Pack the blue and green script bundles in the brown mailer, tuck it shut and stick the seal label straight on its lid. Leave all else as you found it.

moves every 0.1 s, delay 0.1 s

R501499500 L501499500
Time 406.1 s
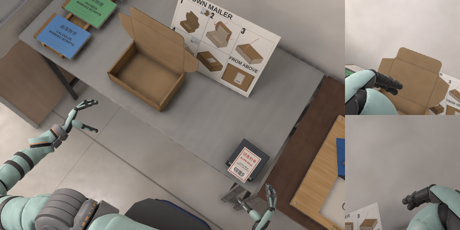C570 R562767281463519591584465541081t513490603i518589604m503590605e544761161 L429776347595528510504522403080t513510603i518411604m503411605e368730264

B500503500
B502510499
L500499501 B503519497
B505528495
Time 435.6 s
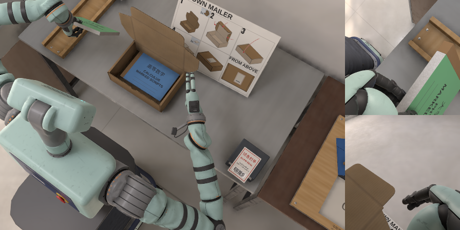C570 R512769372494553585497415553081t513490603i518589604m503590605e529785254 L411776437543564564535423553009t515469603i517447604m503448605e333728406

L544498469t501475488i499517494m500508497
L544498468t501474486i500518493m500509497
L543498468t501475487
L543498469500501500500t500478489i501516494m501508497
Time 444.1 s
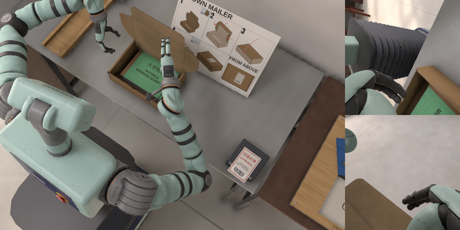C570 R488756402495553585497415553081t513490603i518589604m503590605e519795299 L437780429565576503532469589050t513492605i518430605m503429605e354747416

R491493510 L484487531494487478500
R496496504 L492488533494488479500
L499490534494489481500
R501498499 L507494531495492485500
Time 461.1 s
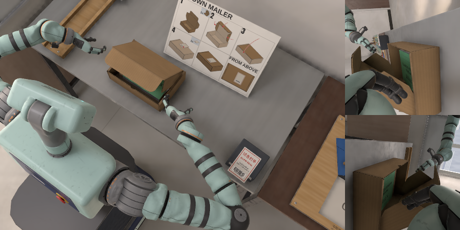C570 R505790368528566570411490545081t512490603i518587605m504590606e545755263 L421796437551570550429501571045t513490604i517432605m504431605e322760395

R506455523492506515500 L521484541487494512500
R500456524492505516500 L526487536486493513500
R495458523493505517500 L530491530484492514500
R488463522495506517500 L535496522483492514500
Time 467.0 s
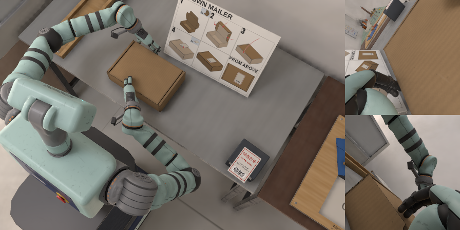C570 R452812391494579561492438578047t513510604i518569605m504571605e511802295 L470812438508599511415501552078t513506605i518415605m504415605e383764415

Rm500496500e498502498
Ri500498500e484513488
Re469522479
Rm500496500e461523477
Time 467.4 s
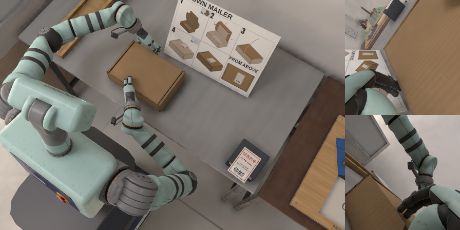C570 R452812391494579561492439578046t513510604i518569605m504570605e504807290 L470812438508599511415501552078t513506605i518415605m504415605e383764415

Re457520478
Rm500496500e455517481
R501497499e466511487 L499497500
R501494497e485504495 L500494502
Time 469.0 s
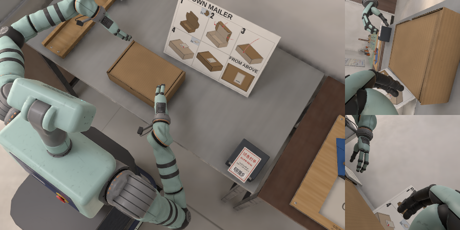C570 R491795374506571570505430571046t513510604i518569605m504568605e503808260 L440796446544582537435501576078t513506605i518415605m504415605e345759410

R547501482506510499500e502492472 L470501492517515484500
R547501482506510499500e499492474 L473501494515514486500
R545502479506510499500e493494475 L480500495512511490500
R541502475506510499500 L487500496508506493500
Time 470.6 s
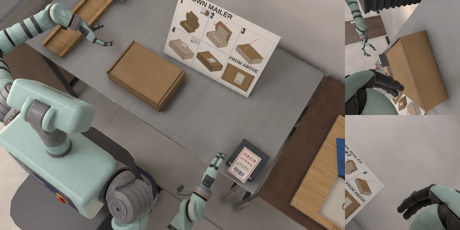C570 R541799308548552571528414543046t513510604i518569605m504568605e466788213 L427796442570557542453493588078t513506605i518415605m504415605e331764401

R519512461502506499500
R518513469501504500500
R515512478
R512510486500502500500
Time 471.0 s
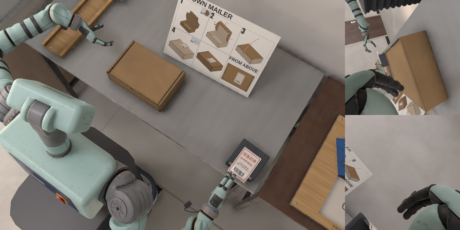C570 R549804295552550569530414540046t513510604i518569605m504568605e465786211 L427796442570557542453493588078t513506605i518415605m504415605e331764401

R507506492
hold
R500499499500500500500
hold
hold
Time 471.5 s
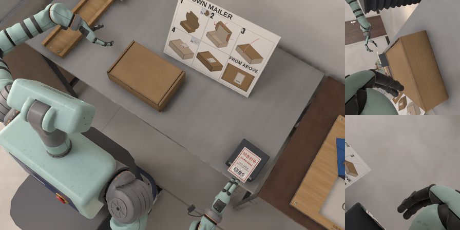C570 R551806293553550569531414540046t513510604i518569605m504568605e465786212 L427796442570557542453493588078t513506605i518415605m504415605e331764401

hold
hold
R499500500
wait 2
R500499500t500501500i500499500m500499500
R502500501t500506500i500495500m500495500
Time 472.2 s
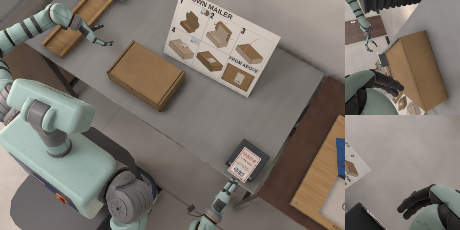C570 R551806293553550569531414540046t513510604i518569605m504568605e465786212 L427796442570557542453493588078t513506605i518415605m504415605e331764401

R503501503
R505502506i500495500m500495500
R507503508t500504500i500495500m500495500
R509503510i500495500m500495500
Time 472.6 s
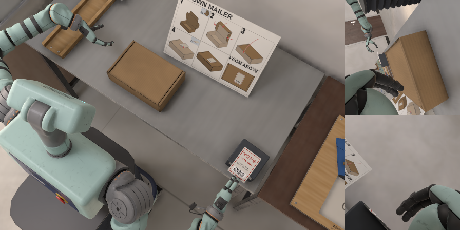C570 R553808296553550569531414540033t513516604i518562605m504562605e468789214 L427796442570557542453493588078t513506605i518415605m504415605e331764401

R510503511t500503500i500495500m500495500
R509502510t500503500i500495500m500495500
R507500508t500503500i500495500m500495500
R504499506t500503500i500495500m500495500
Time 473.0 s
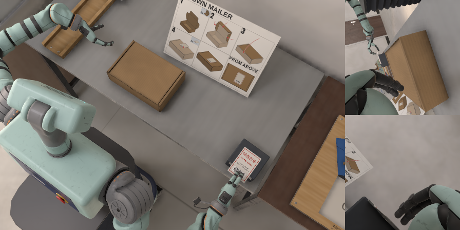C570 R557809301553550569531413540024t513519604i518556605m504556605e473792217 L427796443570557542453493588078t513506605i518415605m504415605e331764401

R502499503t500504500i500495500m500495500
R501499501t500504500i500495500m500495500
Rt500504500i500495500m500495500
Rt500504500i500495500m500495500
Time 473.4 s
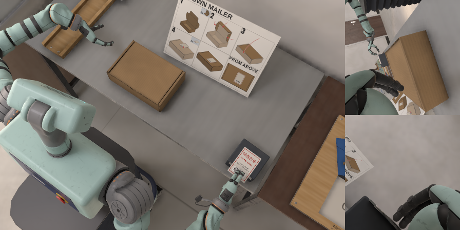C570 R558809302553550569531414540014t513523604i518550605m504550605e474793217 L427796442570557542453493588078t513506605i518415605m504415605e331764401

Rt500504500i500494500m500495500
Rt500504500i500494500m500499500
Rt500504500i500496500m500500499
Rt500505500i499500499
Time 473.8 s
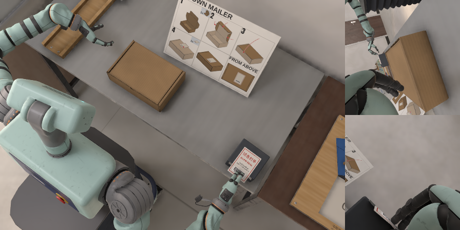C570 R558809302553550569531413540007t513527605i518546606m504548606e474792217 L427796442570557542453493588078t513506605i518415605m504415605e331764401

Rt500505500
Rt500502500i499495499
Rt500505498i500492498m500498499
Rt500508497i500490497m500497499
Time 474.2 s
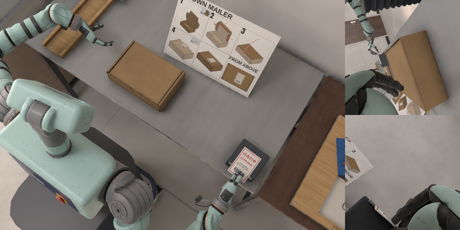C570 R558809302553550569531413540005t513529605i518546606m504548605e474792217 L427796442570557542453493588078t513506605i518415605m504415605e331764401

Rt500506498i500492497
hold
Ri499492497
R500500500t500504499i498491497
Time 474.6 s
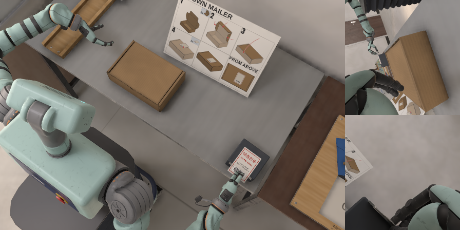C570 R558809302553550569531413540001t513531604i519545606m504546604e474792217 L427796442570557542453493588078t513506605i518415605m504415605e331764401

R501499500t500506498m500498499
R501496501t501507498i499490496
R502492502
R503489503m500499500
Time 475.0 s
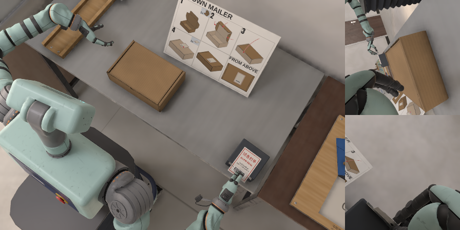C570 R558807302553550568531414540000t513533603i518542605m504544604e474792217 L427796442570557542453493588078t513506605i518415605m504415605e331764401

R503484504
R504480505t501506498
R506476507
R505472507t501507498m500499500
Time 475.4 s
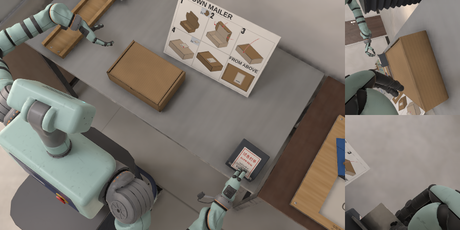C570 R560799305553550568531414540000t513533603i518541605m504544604e478790216 L427796443570557542453493588078t513506605i518415605m504415605e331764401

R504469506i499495498 L499498499
R504467507m500498499
R500470511m500497499
R493473516t501507498i499494498
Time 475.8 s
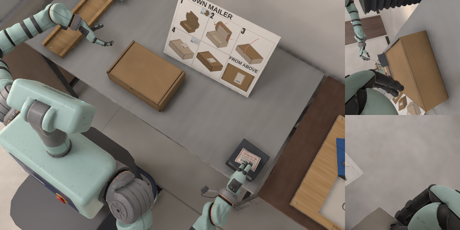C570 R562786309553551568531414540000t513533604i518541605m503544604e485787214 L427795442570557542453493588078t513506605i518415605m504415605e331764401

R484479524
R476487530501499499500
R469493534t501509497i499493497m500497499
R466496537500499500500e497525526
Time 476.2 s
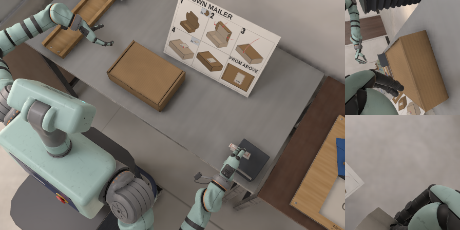C570 R552780322553550569530413540000t513532604i518540605m503543604e485794221 L427796443570557542453493588078t513506605i518415605m504415605e331764401

R465497539e497525530
R464498539500499500500
R464498539
R464498539500498500500
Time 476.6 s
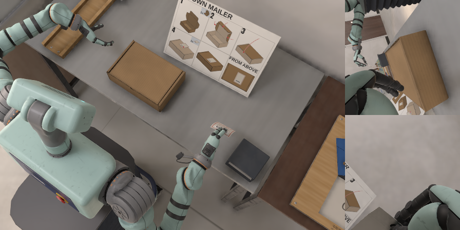C570 R536780340553550569530413540000t513532604i518540605m503543604e481806237 L427796443570557542453493588078t513506605i518415605m504415605e331764401

R465498539i499494498m501496498
R465499538e486517541
R465499539500498501500e492512537
R465499539e500508535
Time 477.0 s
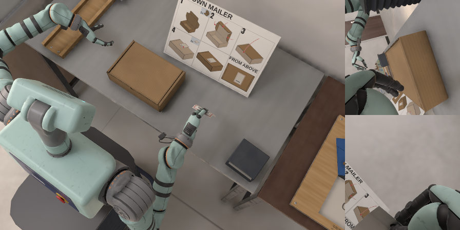C570 R520780358551550570530413540000t513532604i518541605m504543604e474814256 L427796443570557542453493588078t513506605i518415605m504415605e331764401

R465499539500498500500e505506534
R465499539e509504535
R465498538e512502536
R464498538500498500500e513500538
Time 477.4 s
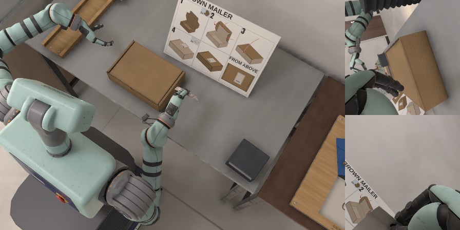C570 R504779376551550570529413540000t513532604i518541605m504542604e476816272 L427796443570557542453493588078t513506605i518415605m504415605e331764401

R465498539e514498541
R465498539500498501500e514494543
R465499538e512491545
R466499537e509489545
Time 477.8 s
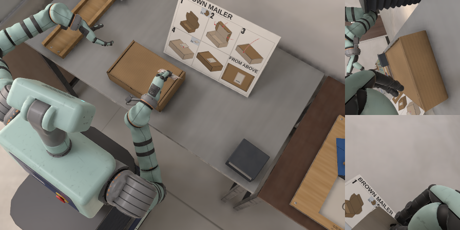C570 R488779393550550571529413541000t513532604i518541605m504542604e481814291 L427796443570557542453493588078t513506605i518415605m504415605e330764400

R470498533e499490539
R475497528500498500500e490491530
R482498519i499495498m500496497e495492521
R488498511e503493516
